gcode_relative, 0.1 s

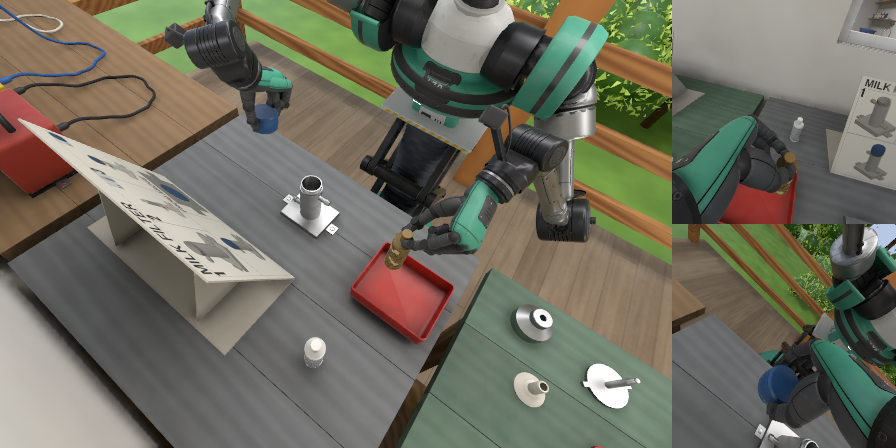R 445 -231 1037, 0 1 -100, -99 -14 0, 47, tips 15 15 124, 24 77 125, 6 76 125, -10 43 56, -22 42 51. L 518 149 1051, 33 -61 -72, -88 -47 1, 3, tips 15 -34 124, 16 -58 126, 7 -45 63, -10 -43 56, -22 -42 51. Base. Camera 825 174 1480, -49 -26 -83, -58 81 9

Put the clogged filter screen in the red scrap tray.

T1 G91 G1 X0.0 Y0.0 Z0.0 A0.0 B0.0 C0.0 S32.1
T2 G91 G1 X2.0 Y13.9 Z-14.9 A-0.1 B0.0 C1.5 S0.0
T2 M100 (thumb) 0.1 -2.0 -1.0
T2 M100 (index) 0.1 1.3 -1.2
